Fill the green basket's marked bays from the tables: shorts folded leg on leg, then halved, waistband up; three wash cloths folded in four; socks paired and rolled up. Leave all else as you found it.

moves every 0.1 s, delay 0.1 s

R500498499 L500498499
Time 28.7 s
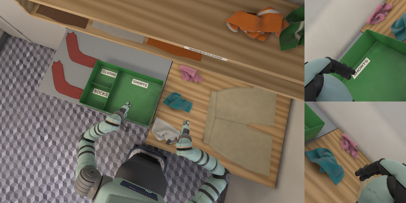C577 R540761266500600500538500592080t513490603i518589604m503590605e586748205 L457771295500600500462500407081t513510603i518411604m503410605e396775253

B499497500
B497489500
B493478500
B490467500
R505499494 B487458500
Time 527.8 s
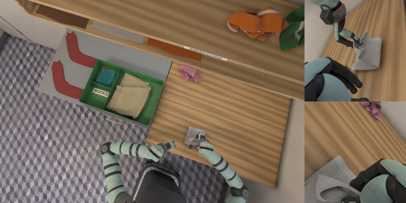C577 R571801253492597477529524593005t513527605i518546606m504545606e613760182 L522788243500600500410500457018t513476604i517445605m503445605e431768237

R500498499
hold
hold
R500498499
hold
R500498499
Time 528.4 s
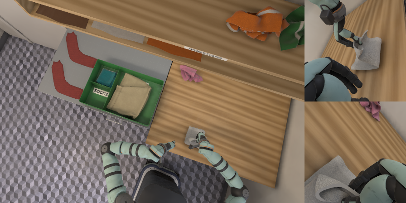C577 R571801253492597477529524593005t513527605i518546606m504545606e613760182 L522788243500600500410500457018t513476604i517445605m503445605e431768238

hold
hold
R502501504498500500500
R503504510496500501500
R503506512495500502500
R504507511495500502500
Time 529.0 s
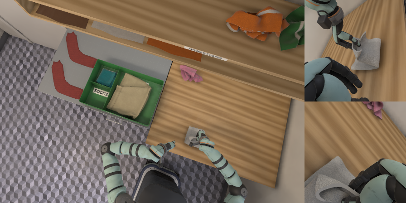C577 R572803256491596473529528591005t513527605i518546606m504545606e611760184 L522788243500600501410500457018t513476604i517445605m503445605e431768238

R503508511495500501500
R503508511495500501500
R503509511495500502500
R503510510496500502500
R503511509497500501500
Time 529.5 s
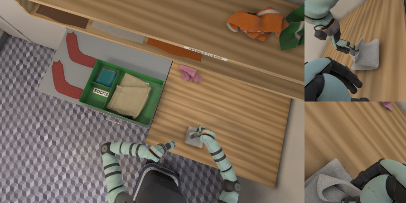C577 R573808263488592463528539588005t513527605i518546606m504545606e604760189 L522788243500600501410500457018t513476604i517445605m503445605e431768238

R502511508497500501500
R502510507497500501500
R502509505497500500500
R501505502498500500500
hold
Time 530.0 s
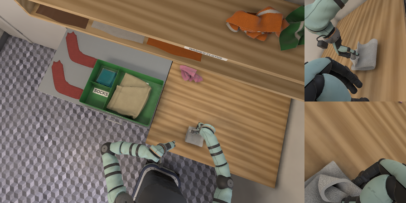C577 R574815267486589456527546585005t513527605i518546606m504545606e595761193 L522788243500600500410500457018t513476604i517445605m503445605e431768238

hold
hold
hold
R500499497
hold
hold
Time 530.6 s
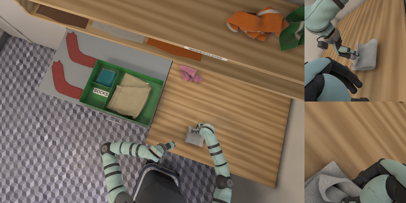C577 R574815267486589457527546585005t513527605i518546606m504545606e594761194 L522788243500600500410500457018t513476604i517445605m503445605e431768237

R501498498
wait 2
R499500499
R498502499
R498501499
hold
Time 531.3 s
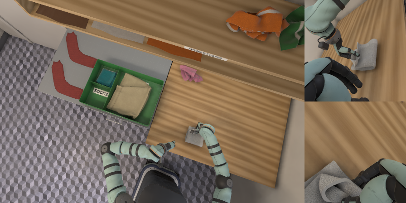C577 R574816267486589457527546585005t513527605i518546606m504545606e594761194 L522788243500600500410500457018t513476604i517445605m503445605e431768237

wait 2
Rt500504499i500500499m500500499
Rt500500499i500505500m500505500
Rt500495499i500510500m500511500
Rt500494499i500510500m500512500
Rt500494500
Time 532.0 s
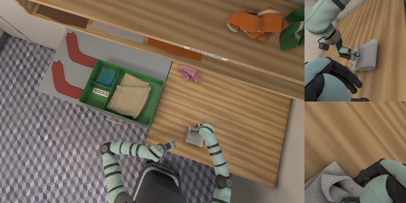C577 R574816267486589457527546585011t513526605i518551606m504550605e593761194 L522788243500600500410500457018t513476604i517445605m503445605e431768237

hold
Rm500501500
hold
R500498498
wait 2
R501498501501500500500
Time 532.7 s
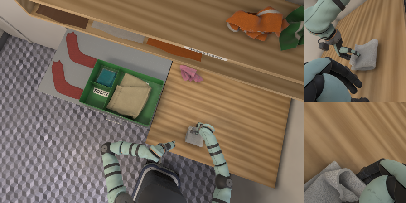C577 R574816267486589457527546585025t513520605i518557605m503558605e593761194 L522788243500600500410500457018t513476604i517445605m503445605e431768237

R502497504502500499500
R503496506503500499500
R503495507504500499500
R503495508504500499500
R504494509505500499500
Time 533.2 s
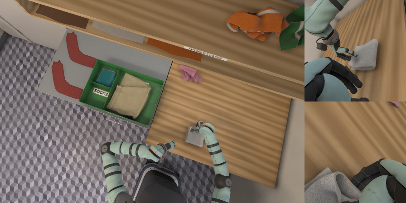C577 R575815271487591461527541587025t513520605i518557605m503558605e592760195 L522788243500600500410500457018t513476604i517445605m503445605e431768238

R504493510506500498500
R503492509507500498500
R502488505509500497500
R501484500511500496500
R501479497512500496500
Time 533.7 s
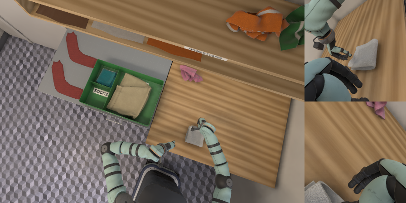C577 R577812276491595471529530591025t513520605i518557605m503558605e593759195 L522788243500600500410500457018t513476604i517445605m503445605e431768237

R501477496512500497500
R500484496
R500494498502500500500
hold
hold
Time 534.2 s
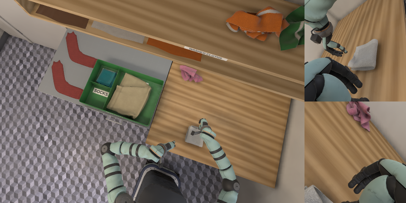C577 R577804276496599487530514595025t513520605i518557605m503558605e602759191 L522788243500600500410500457018t513476604i517445605m503445605e431768237

R499497495501495500500t500499500i500502500m500502500
R499496492501489500500t500493500i500508500m500508500
R499497491502487500500t500487500i500513500m500513500
R499497491502487500500t500486500i500513500m500513500
R499497491502487501500
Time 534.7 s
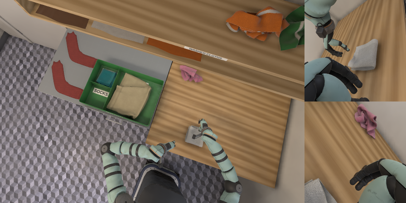C577 R577803274498599489514511598043t513512605i518567606m503568605e605760188 L522788243500600500410500457018t513476604i517445605m503445605e431768238

R498498491502486501500
R498497491502485500500
R498498491502485500500
R499498491502485500500
R499498492502485500500
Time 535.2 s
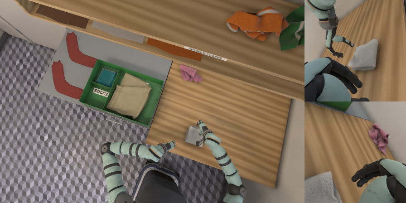C577 R576803269500600493486507599056t513505605i518573605m503573605e611762183 L522788243500600500410500457018t513476604i517445605m503445605e431768238

R498498492502484501500
R497498492502484501500
R497499492502484501500
R498499492501483500500
R497499492501483500500
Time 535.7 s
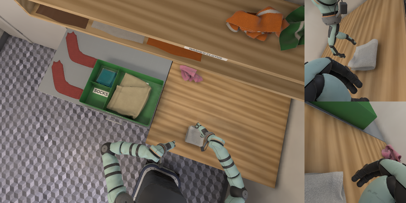C577 R574803266501600497457503590056t513505605i518573605m503574605e614764180 L522788243500600500410500457018t513476604i517445605m503445605e431768237

R497500493501483501500
R497501493501483501500
R497502493500483501500
R497502493500483501500
R497502493501483501500
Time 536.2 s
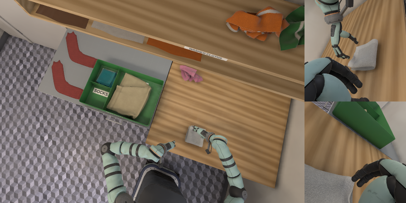C577 R573804262501600498429502571056t513505605i518573605m503574605e614766179 L522788243500600500410500457018t513476604i517445605m503445605e431768238

R498504494501483500500
R498504494500483500500
R498504495500483501500
R498505496501484501500
R498506496501489500500
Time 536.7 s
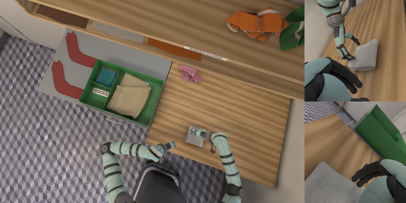C577 R572807260499600500410500544056t513505605i518573605m503574605e611768181 L522788243500600501410500457018t513476604i517445605m503445605e431768238

R499507496500493499500
R499509496500495500500
R499510496500496500500
R500509498500497500500
R500508499
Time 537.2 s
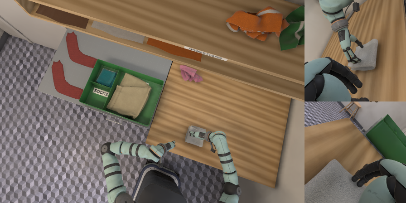C577 R571812259499600500406499533056t513505605i518573605m503574605e608770182 L522788243500600500410500457018t513476604i517445605m503445605e431768238

R500507499
R499505498
R499504498
R500503499
R500501499
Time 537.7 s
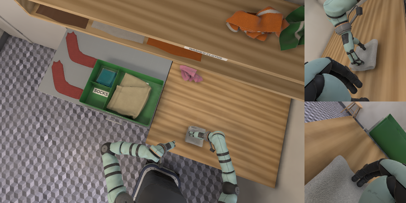C577 R571817259499600500405499532056t513504605i518573605m503574605e606772182 L522787243500600501410500457018t513476604i517445605m503445605e431768237

hold
Rt500504500i499497500m500498500
Rt500509500i499494500m500497500
Rt500510500i500494500m500496500
R500500496500504499500t500507500
R499500494500508500500i500496500m500496500
R499500493500509500500m500496500
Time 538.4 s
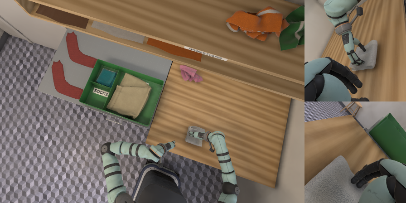C577 R571817258500600500406500534045t512511605i518568605m503571605e607772181 L522788243500600500410500457018t513476604i517445605m503445605e431768237

R499499493500510500500t501501500
R498500492500511500500m500497500
R499500492500511500500i500498500m500497500e510501491
R499500492500511501500
R499500492499511501500
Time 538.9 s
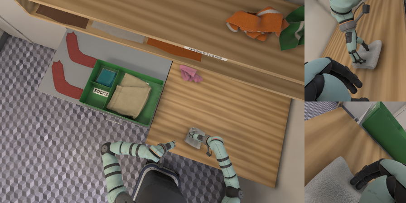C577 R570817255500600501414500551041t512512605i517565606m503567605e612774176 L522788243500600500410500457018t513476604i517445605m503445605e431768237

R498500492499511500500m500498500
R498500492500512500500
R498500491500512500500
R498500491500512500500
R497500491500513500500
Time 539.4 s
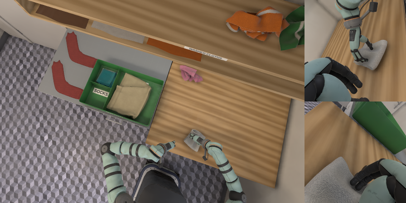C577 R569817251500600500427500569039t512512605i517564606m503565605e617775170 L522788243500600500410500457018t513476604i517445605m503445605e431768238

R497500490500513500500
R497499491500513500500
R498499491500513500500
R498500491500513501500
R497500491499513501500
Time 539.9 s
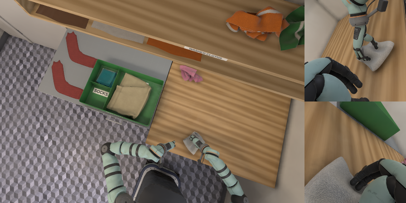C577 R568817248500600501444500583039t512512605i517564606m503565605e620776166 L522788243500600500410500457018t513476604i517445605m503445605e431768238

R497500490499513500500
R497500490500513500500
R497500491500513500500
R497500491500513500500
R497500490500513500500i500499500
